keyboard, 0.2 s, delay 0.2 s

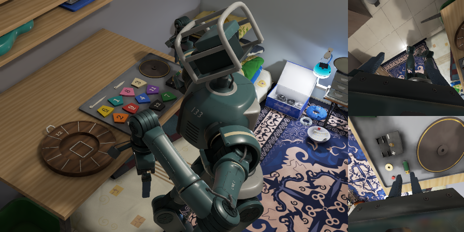R 107 1325 1943, 0 100 0, -84 0 54, 22. L -28 1025 910, 0 100 0, -21 0 98, 110. Base. Camera 1412, 4 65 76, 100 -6 0

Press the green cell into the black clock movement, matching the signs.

R> f1
